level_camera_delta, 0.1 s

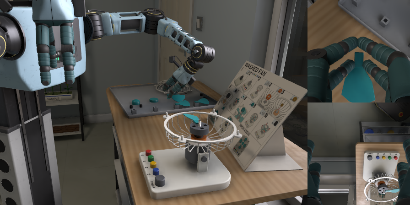R -173 112 486, 0 100 0, -25 0 97, 112, tips 19 -66 131, 19 66 131, -19 66 131, -19 -66 131. L 69 338 1058, -52 78 34, 53 -1 85, 0, tips 18 5 131, 19 -8 131, -19 -13 131, -19 13 131. Base. Camera 483, 0 34 94, 100 -1 0

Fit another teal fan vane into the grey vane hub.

R500500500500500500500i500500500 L526470423500559500500t500498499i500504498m500506498r500494498 B500500500
